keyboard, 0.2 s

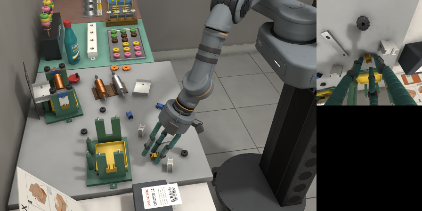R -20 798 713, -45 88 -11, 64 24 -74, 40. Base. Camera 821, 0 64 77, 100 0 0

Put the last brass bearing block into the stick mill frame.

> x20
